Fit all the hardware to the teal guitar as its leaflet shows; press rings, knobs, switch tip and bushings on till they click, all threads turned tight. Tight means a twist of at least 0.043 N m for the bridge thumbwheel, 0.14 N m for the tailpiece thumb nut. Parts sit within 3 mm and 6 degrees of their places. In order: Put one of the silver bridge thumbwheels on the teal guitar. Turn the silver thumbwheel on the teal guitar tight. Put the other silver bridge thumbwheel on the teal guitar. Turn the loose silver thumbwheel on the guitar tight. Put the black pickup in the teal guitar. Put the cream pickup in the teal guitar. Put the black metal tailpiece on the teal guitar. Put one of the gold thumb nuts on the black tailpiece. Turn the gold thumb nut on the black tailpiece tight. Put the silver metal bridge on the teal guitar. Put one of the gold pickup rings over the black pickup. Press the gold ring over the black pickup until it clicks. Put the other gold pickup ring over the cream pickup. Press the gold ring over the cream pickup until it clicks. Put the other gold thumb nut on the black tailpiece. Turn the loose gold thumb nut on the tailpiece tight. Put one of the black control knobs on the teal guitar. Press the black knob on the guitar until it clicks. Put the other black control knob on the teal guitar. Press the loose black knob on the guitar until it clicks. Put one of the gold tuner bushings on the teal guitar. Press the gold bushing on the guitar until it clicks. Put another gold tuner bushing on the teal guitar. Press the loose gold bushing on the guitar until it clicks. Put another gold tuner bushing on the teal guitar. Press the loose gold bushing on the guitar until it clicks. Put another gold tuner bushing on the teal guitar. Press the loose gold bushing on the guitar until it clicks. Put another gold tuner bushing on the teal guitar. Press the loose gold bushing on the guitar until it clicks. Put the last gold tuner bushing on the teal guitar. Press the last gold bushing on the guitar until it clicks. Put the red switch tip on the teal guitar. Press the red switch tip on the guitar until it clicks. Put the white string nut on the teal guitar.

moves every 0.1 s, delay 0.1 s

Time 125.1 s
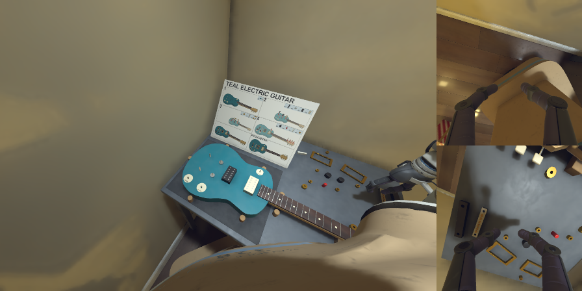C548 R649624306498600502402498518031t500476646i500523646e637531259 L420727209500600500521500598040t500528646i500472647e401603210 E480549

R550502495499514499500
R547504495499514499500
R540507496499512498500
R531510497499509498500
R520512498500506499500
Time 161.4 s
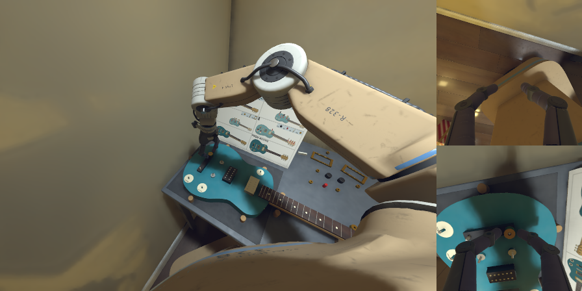C548 R490626351500600500567499575023t500480646i500520647e531530320 L420727208500600500521500598040t500528646i500472647e403603210 E480549

Rt500505500i500495500
Rt500501500i500499500
Rt500508497i500488495
Rt500515493i500477489
Rt500520490i500470484
R502498499500503500500i500472486
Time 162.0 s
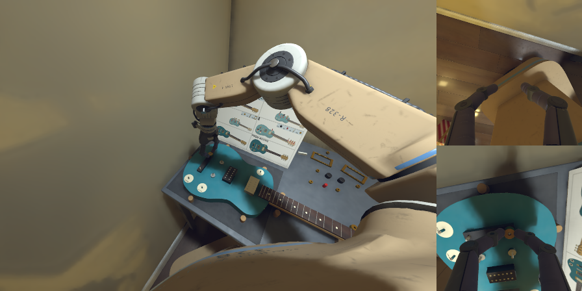C548 R490626350500600500567499575014t500485645i500515646e531531320 L420727208500600500521500598040t500528646i500472647e403603210 E480549

R501498499500516500500t500519491i500472486
R501498499500531501500
R501498499500542501500
R501498499500551500500
R501498499500554500500
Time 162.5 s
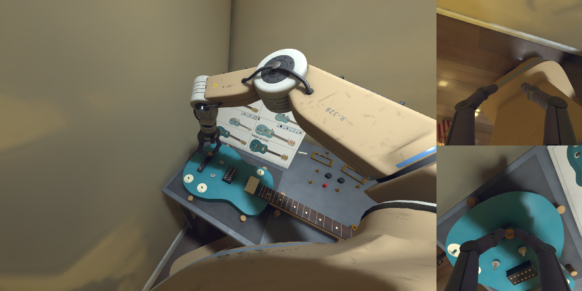C548 R490626351500600500597500523014t500485645i500515646e531534320 L420727208500600500521500598040t500528646i500472647e402603209 E480549

R501499498500554500500
R501498498500554500500
R501498498500553500500
R501499498500554501500e499505500
R500498498500555501500e499501499 Le500500501
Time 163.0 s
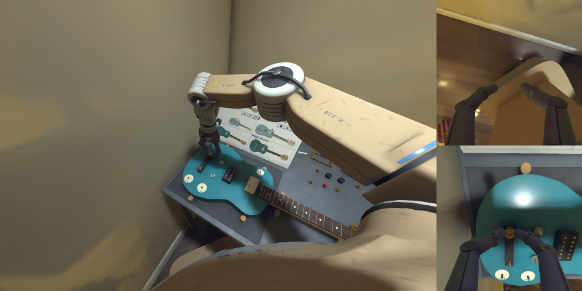C548 R491627351500600500572500431014t500485645i500515646e531539320 L420727208500600500521500598040t500528646i500472647e403603209 E480549

R500498498500554500500
R500499498500553500500e497501499
R500499498500554501500e500497500
R500498499500554501500 Le501500501
R499498499500554501500e497502500
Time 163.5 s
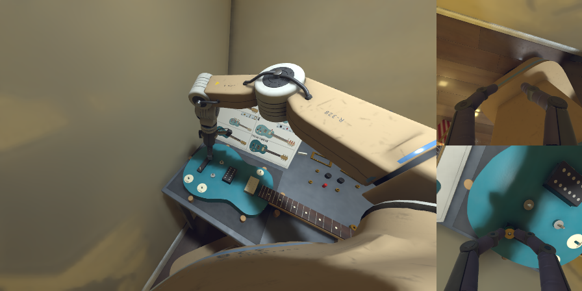C548 R491627351500600500481500402014t500485645i500515646e532539321 L420728208500600500521500598040t500528646i500472647e403603210 E480549

R499499499500555500500e497499498
R499498499500554500500
R499498499500553501500e500500499
R499499499500553501500
R500498500500553501500e499500500
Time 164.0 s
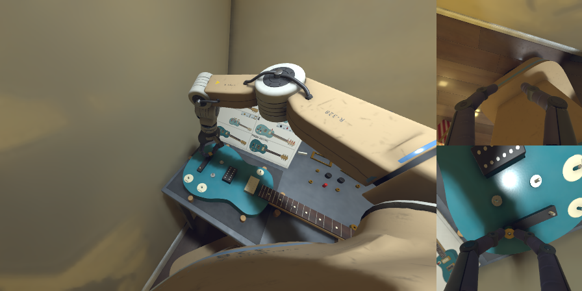C548 R491626350500600500407500464014t500485645i500515646e532539321 L420727208500600500521500598040t500528646i500472647e402603210 E480549

R500498500500554500500e497498498
R500499500500555500500
R500499500501555500500e497500499
R500499500501554501500
R501498500500554501500e500498500
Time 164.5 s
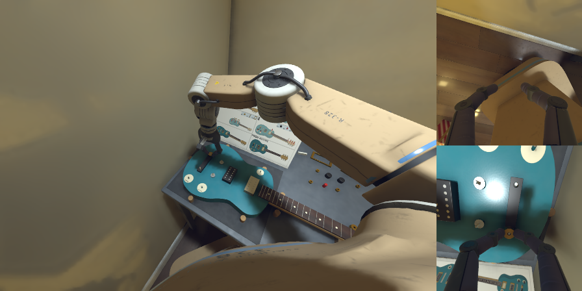C548 R490626350500600501419500559014t500484645i500514646e532539321 L420727208500600500521500598040t500528646i500472647e403603210 E480549

R501499500500554501500
R501499500500547500500
R501498500500538500500t500515494i500479491
R501499500500523500500t500505498i500493497
Rt500499500i500501500
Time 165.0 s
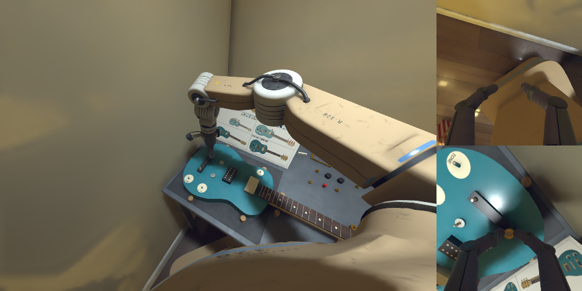C548 R490627351500600500482500598014t500484646i500515646e531541320 L420728208500600500521500598040t500528646i500472647e403603210 E480549

R501499499501501500500t500497500i500503500
Rt500496500i500504500
hold
hold
R502498499i500502500
R502498499500497500500i500502500
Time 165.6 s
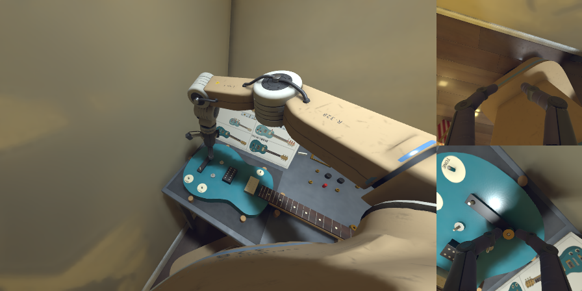C548 R490627351500600501483499599023t500479646i500519646e531541320 L420728208500600500521500598040t500528646i500472647e403603210 E480549

R502498499500484500500t500499500e500495500
R501499499500470500500
R502499498500458500500i500501500
R502498498500450500500
R502499499500447500500
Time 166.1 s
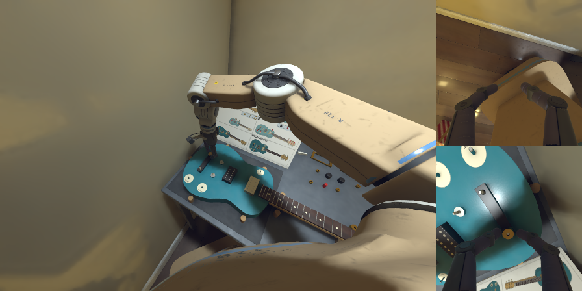C548 R490626350500600501438499579026t500478646i500521646e532537321 L420727208500600500521500598040t500528646i500472647e403603210 E480549

R501499499500445500500
R501499499500445500500e497489499
R502498499500446500500
R502498499500446500500e498493499
R502499499500446500500e499500499
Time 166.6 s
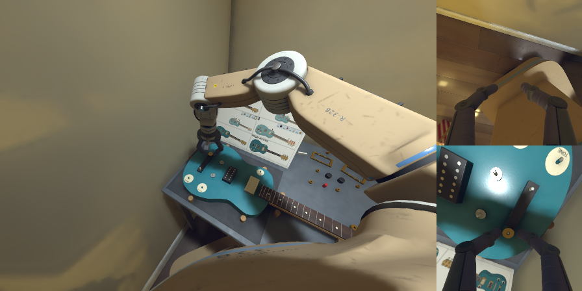C548 R490626350500600500401500490027t500478646i500521646e532532320 L420727208500600500521500598040t500528646i500472647e403603210 E480549

R502499499500446500500
R501499499500447500500e498502498
R501498499500446500500e498504499
R502499499500446500500
R502499499500447500500e498502499
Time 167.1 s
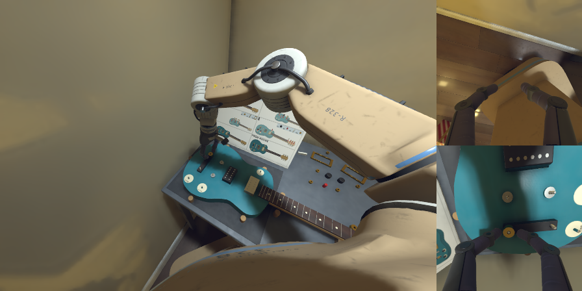C548 R490626350500600500455500411027t500478646i500521646e531532320 L420727208500600500521500598040t500528646i500472647e403603210 E480549

R501498499500445500500e497504499
R502499499500446500500
R501498499501447500500e498501500
R501498499501447500500
R502499499500446500500e498503500
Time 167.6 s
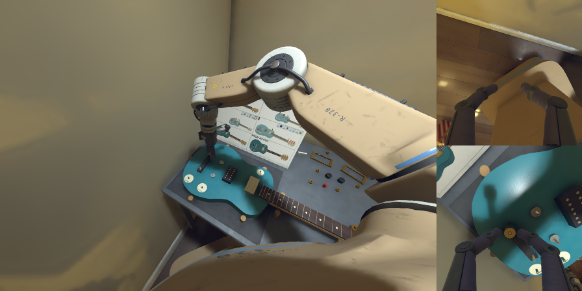C548 R490626350500600500551500414027t500478646i500521646e531532320 L420727208500600500521500598040t500528646i500472647e403603210 E480549

R501499499500445500500
R502499499500446500500e499502499
R501498499500446500500e498503499
R502499499500447500500e499504500
R501499499500445500500
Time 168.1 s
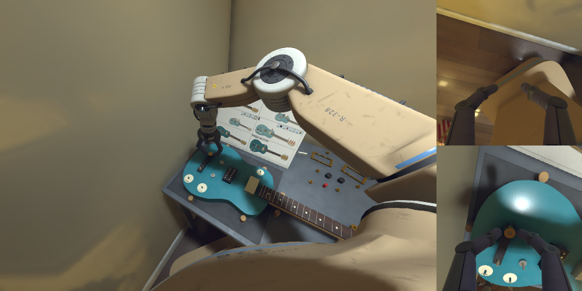C548 R490626350500600500600500497027t500478646i500521646e531532320 L420727208500600500521500598040t500528646i500472647e402603210 E480549

R502499499500446500500e499502498
R501499499500453500500
R502499500500461500500
R501498499500477501500
R502498499500492501500
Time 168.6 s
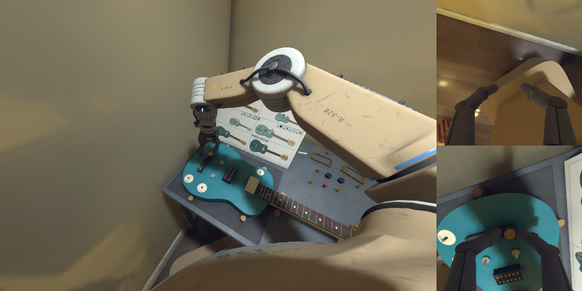C548 R490626351500600500569500573027t500478646i500521646e531531320 L420727208500600500521500598040t500528646i500472647e403603210 E480549

R502498500
R501499499
hold
hold
Rt500505500i500496500
hold
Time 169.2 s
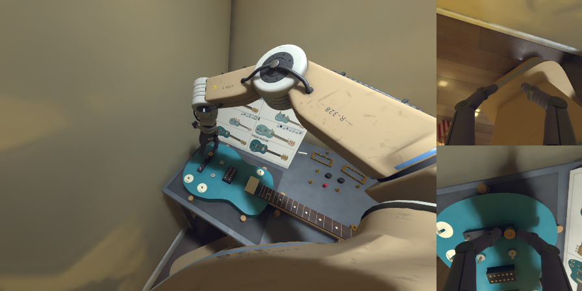C548 R490626350500600500567500574025t500479646i500521646e531531320 L420727208500600500521500598040t500528646i500472647e403603210 E480549

hold
Rt500505500i500496500
hold
Rt500503499i500495499
Rt500510495i500484493
Rt500517491i500474487
R502499499500508500500t500519491i500472486
R502498499500523500500t500519491
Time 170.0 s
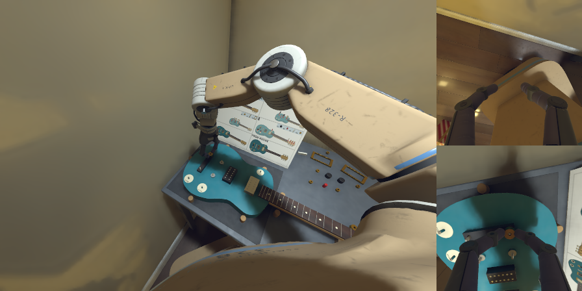C548 R490627350500600500568500574014t500485645i500516645e531531320 L420727208500600500521500598040t500528646i500472647e403603210 E480549

R502498499500538500500
R502498499500548500500
R502498498500553500500
R501498498500554500500
R501498498500554500500
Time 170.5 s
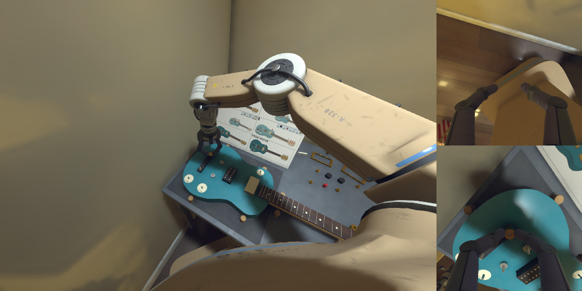C548 R490627351500600500600500504014t500485645i500516645e531536320 L420727208500600500521500598040t500528646i500472647e403603210 E480549

R501498498500554500500
R501498498500555500500
R501498498500554501500e500502501
R500498498500553501500
R500498498500554500500e497498498
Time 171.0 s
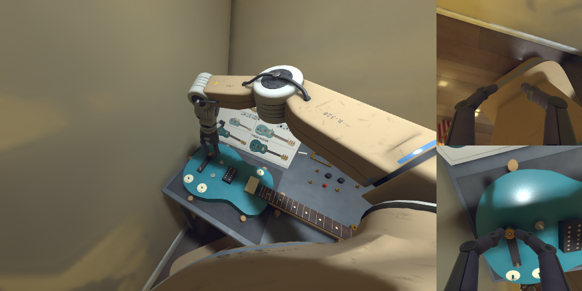C548 R491627351500600500557500418014t500485645i500516645e532539320 L420727208500600500521500598040t500528646i500472647e403603210 E480549

R500498498500554500500
R499498498500554500500e497499498
R499498498500555501500
R499497498501555501500e499499500
R499497499500553501500
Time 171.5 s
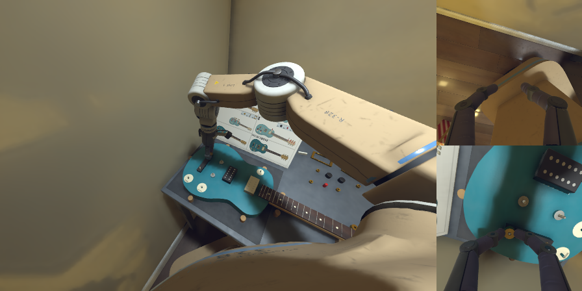C548 R491626350500600500461500408014t500485645i500515645e532538321 L420727208500600500521500598040t500528646i500472647e402602210 E480549

R499498499500554500500e495499497
R499498499500554500500e496498498
R499497499501553501500
R499497500501553501500e499501498
R500498500500555501500e496497499
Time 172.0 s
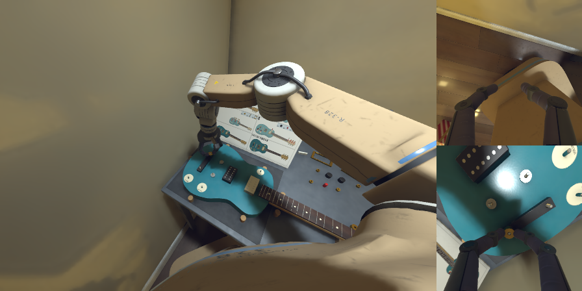C548 R491626350500600501401500483014t500485645i500515645e532538321 L420727208500600500521500598040t500528646i500472647e402602210 E480549

R500498500500554501500
R500497500500554501500e498501500
R500497500500554501500e498500500
R500497500501554500500e497500498
R500498500501550500500e497498498
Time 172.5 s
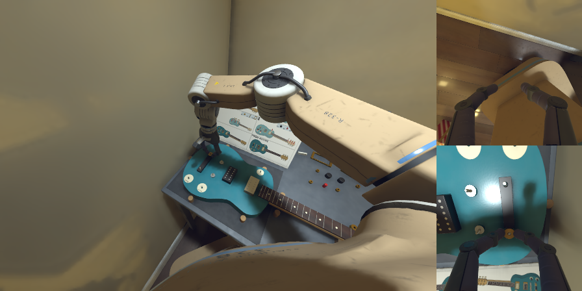C548 R490627350500600500433500574014t500485645i500515645e531539320 L420727208500600500521500598040t500528646i500472647e403603210 E480549

R500497500501544500500
R501497500500531501500t500510496i500486495
R501498500500514501500t500499500i500499500
Rt500498500i500502500
R501498499501500500500t500497500i500504500
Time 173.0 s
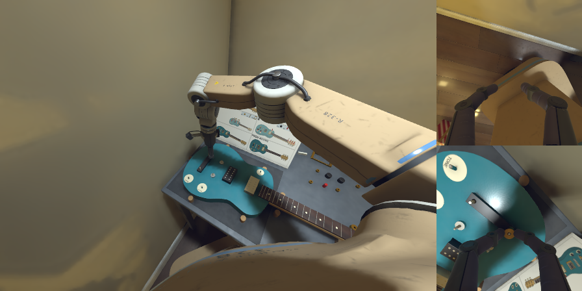C548 R490627350500600500483500599016t500483646i500516646e531539320 L420727208500600500521500598040t500528646i500472647e403603210 E480549

R501498499
hold
Ri500501500
hold
R502499499500492500500
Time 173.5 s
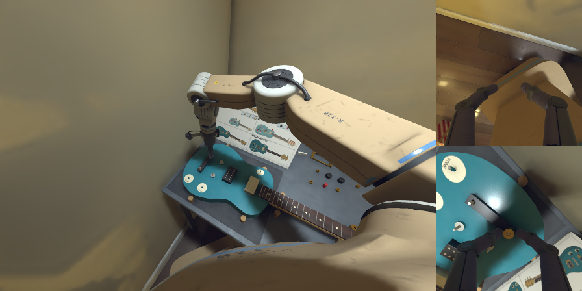C548 R490626351500600501483499599022t500480646i500519646e531539320 L420727208500600500521500598040t500528646i500472647e403603210 E480549

R502499499500477500500
R501498499500462500500
R501498499500453500500t500499500
R501498499500449500500i500501500
R502499499500446500500t500499500
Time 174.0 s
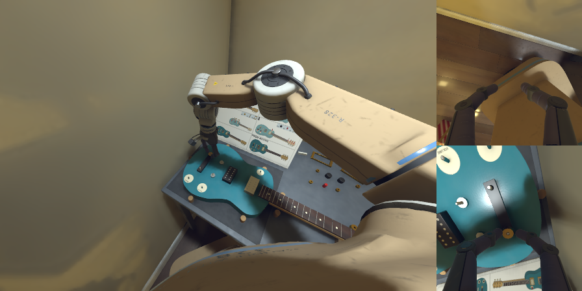C548 R490626351500600501424500565023t500479646i500519646e531536320 L420727208500600500521500598040t500528646i500472647e403603210 E480549

R502499499500445500500
R502499498500446500500
R502498498500446500500i500501500
R502498499500446500500t500499500e498498499
R501499499500446500500 Le500500500
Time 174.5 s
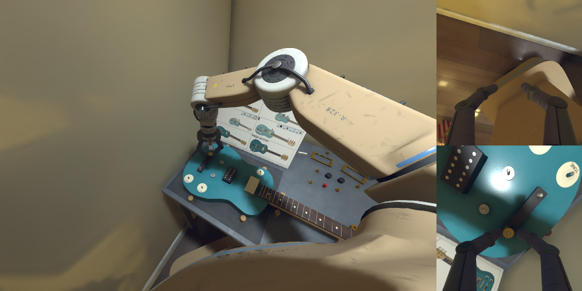C548 R490627350500600501404500470025t500479646i500520646e532533320 L420728208500600500521500598040t500528646i500472647e403603210 E480549

R501499499500446500500e498502499
R501499499500446499500
R501498500500446500500e497502499
R502499499500445500500
R502499499500446500500e499503499
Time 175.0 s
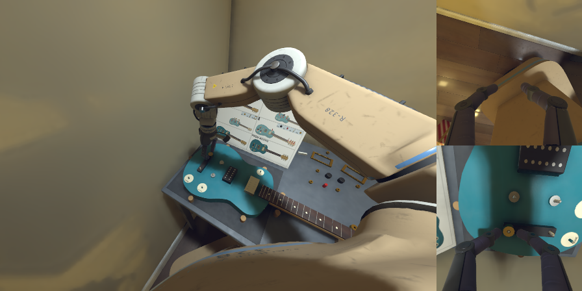C548 R490626351500600500474500403026t500478646i500521646e531532320 L420727208500600500521500598040t500528646i500472647e403603210 E480549

R501498499500447500500e498504499
R502499499500446500500e499503499
R502498499501445500500e500499499
R502499499501446500500e500502499
R501499499500447500500
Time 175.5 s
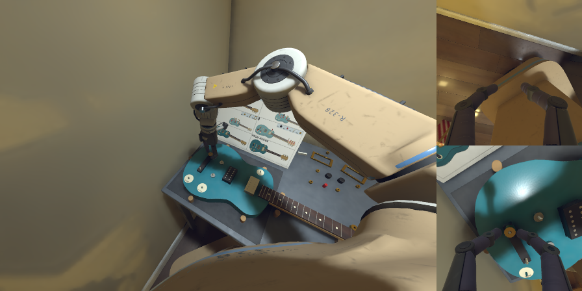C548 R490626350500600500568500426026t500478646i500521646e531533320 L420727208500600500521500598040t500528646i500472647e403603210 E480549

R501499499500446500500e498501499
R501498499500445500500e498501499
R502499499500446500500e499503500
R501499499500447500500
R501499499500446500500e497502500
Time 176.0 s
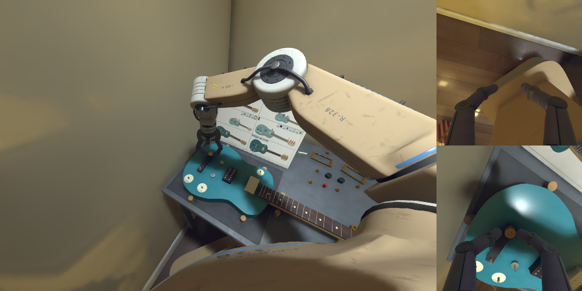C548 R490626350500600500599500517026t500478646i500521646e531532320 L420727208500600500521500598040t500528646i500472647e402603210 E480549

R501498499500449500500
R502499499500455500500e499503500
R502499499500468500500
R502499499500486500500
hold
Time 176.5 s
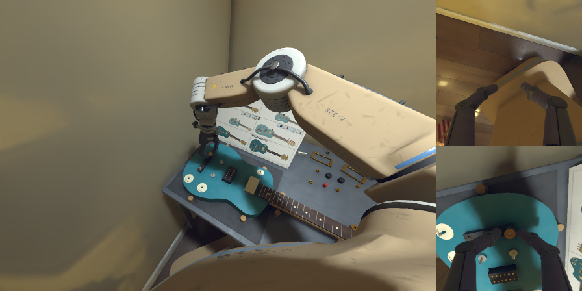C548 R490626350500600500567500575026t500478646i500521646e531532320 L420727208500600500521500598040t500528646i500472647e403603210 E480549

hold
R502499499
Rt500504500i500496500
hold
Rt500504500
Rt500504500i500496500
Rt500504500i500501500
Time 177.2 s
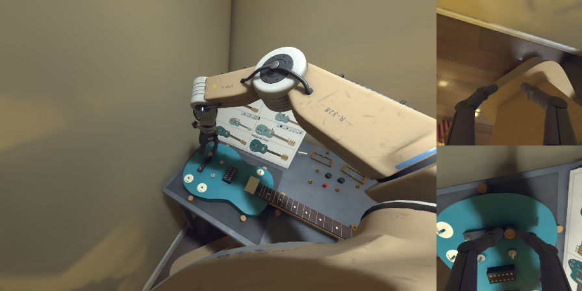C548 R490626350500600500567500574019t500483646i500518646e531532320 L420727208500600500521500598040t500528646i500472647e403603210 E480549

Rt500502500
Rt500505498i500491497
Rt500511495i500480492
Rt500517492i500473488
Rt500517492
R502498499500508500500t500518492i500474488
R502498499500523500500
R502499498500538500500t500519491i500473487
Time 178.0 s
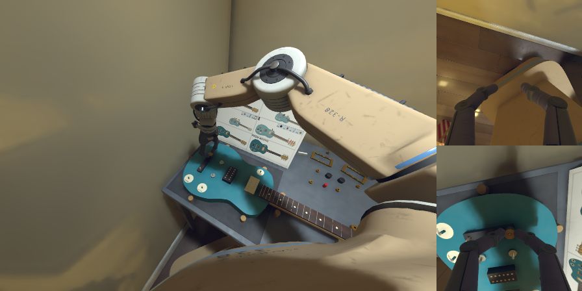C548 R490626351500600500573500568014t500485645i500515646e531533320 L420727208500600500521500598040t500528646i500472647e403603210 E480549

R502499498500547500500
R502499498500552501500
R501499498500555501500
R501499498500555500500
R501499497500555500500
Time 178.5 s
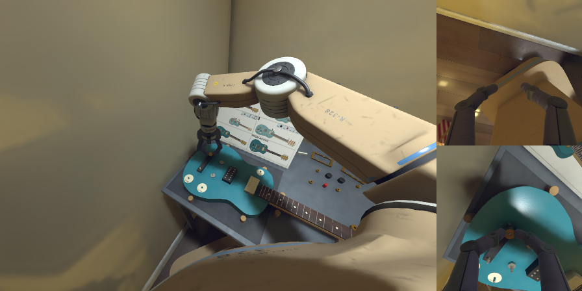C548 R490626351500600501599500485013t500487645i500515646e531537320 L420727208500600500521500598040t500528646i500472647e402603209 E480549

R500501496499555501500t500512495i500476489e498505499
R499502496499554501500t500511495i500476488e498501498
R498502496499555501500t500512494i500475487e498502498
R498502497500554501500e498505499
R497502497500554501500e497503499
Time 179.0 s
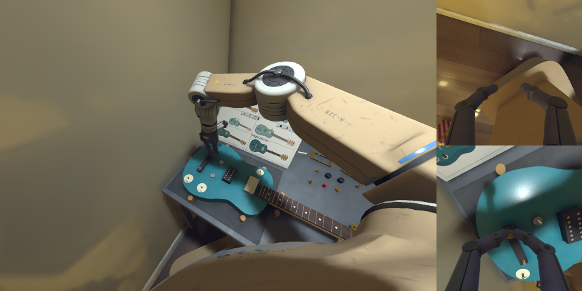C548 R491626351500600500539500408006t500491643i500513645e531538321 L420727208500600500521500598040t500528646i500472647e402603210 E480549

R497502498500553501500e496502499
R497502499500554501500e497502498
R497502499500555501500
R497502500500555502500e500502500
R497502501501554502500e501500501
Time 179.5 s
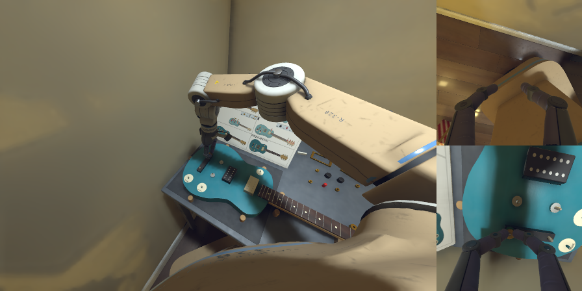C548 R491626351501600500443500417006t500491643i500513645e531539321 L420727209500600500521500598040t500528646i500472647e403603210 E480549

R497502501501554501500e500501498
R498502502501556501500e498502500
R499502503501556501500e498501500
R499502503501555501500
R500503503501554501500e498503499
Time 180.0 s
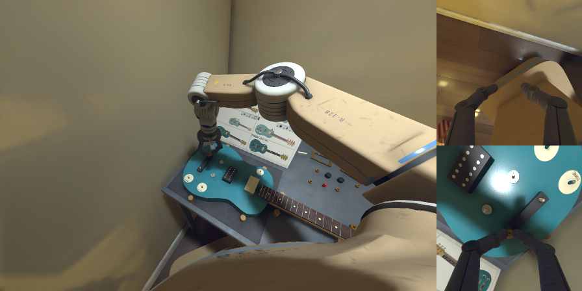C548 R491626350501600500400501503006t500490643i500512645e531539321 L420727209500600500521500598040t500528646i500472647e403603211 E480549

R501503503501554501500e501500499
R502503502501554501500e501501501
R503503502501555501500e502502501
R503503501500552501500
R503503500500546500500
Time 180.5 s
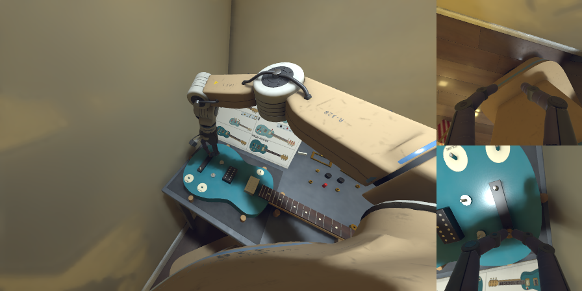C548 R490626351500600501448499586004t500490643i500511644e532539321 L420727209500600500521500598040t500528646i500472647e403603210 E480549

R502503499500531500500
R502504499500516500500
hold
hold
Ri500478489
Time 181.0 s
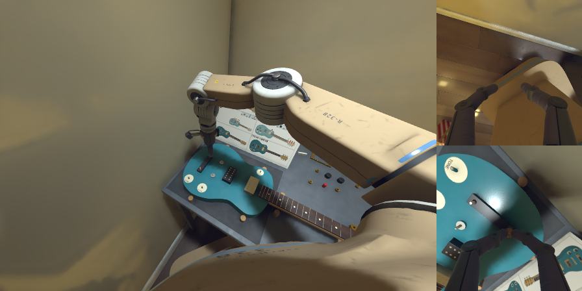C548 R490626351500600500483500598005t500490643i500511644e531540320 L420727208500600500521500598040t500528646i500472647e403603210 E480549

Rt500508496i500485493
Rt500497501i500499500
Rt500489503i500509503
Rt500488503i500512503
Rt500486504i500514504
R502503497t500484504i500508501
Rt500483505i500502500
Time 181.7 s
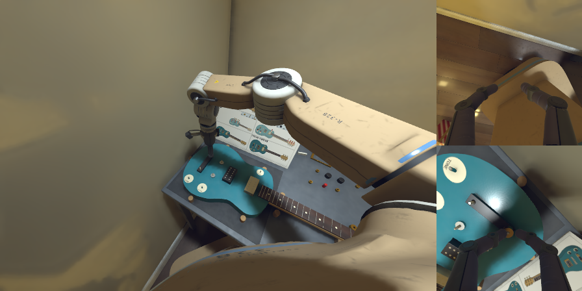C548 R490626351500600500483500599018t500487642i500522647e531540320 L420727208500600500521500598040t500528646i500472647e403603210 E480549

R502503497500498500500t500481505
R502500499501488500500t500496501i500498500
R502499499501476500500t500505499
R502499499500466500500t500507499i500499500
R501498499500461500500t500505499e499492500
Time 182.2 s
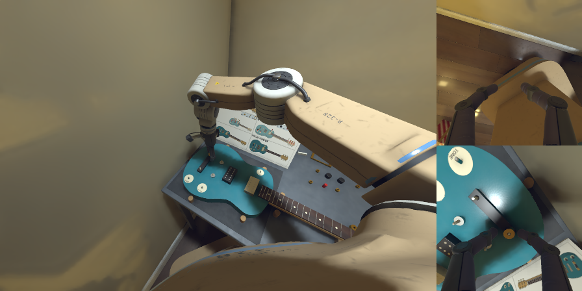C548 R490627350500600501460499592031t500474647i500522647e531540320 L420727208500600500521500598040t500528646i500472647e403603210 E480549

R501498499500464500500
R502499499500470500500t500506500i500495500
R502499499500482500500t500505500
Rt500505500i500495500
Rt500505500i500495500
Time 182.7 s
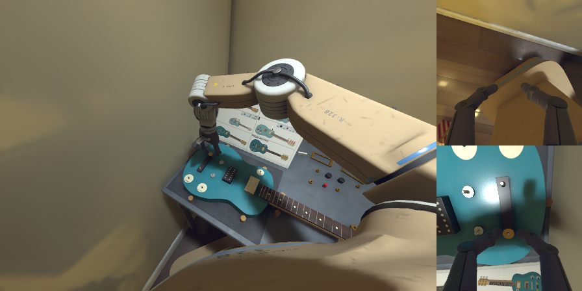C548 R491627350500600501420500560020t500481646i500518647e532537321 L420727208500600500521500598040t500528646i500472647e403603210 E480549

Rt500501500i500495500
Ri500498500
Rt500508496i500489495
Rt500517493i500479490
R501499499500502501500t500522489i500471484
R501498499500512501500t500521490i500472485
R501498499500524500500
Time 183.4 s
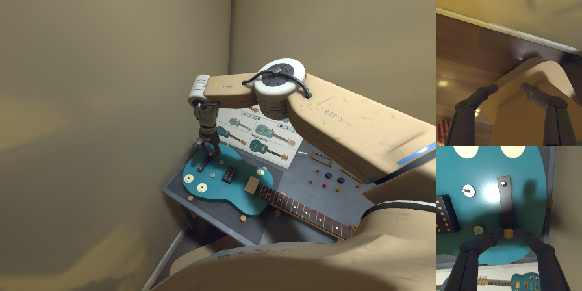C548 R490627350500600501422499563014t500484646i500514646e532537321 L420727208500600500521500598040t500528646i500472647e403603210 E480549

R501498499500534500500
R501498499500539500500t500521491
R503498501500538500500
R504498501500531500500
R505499500501519500500
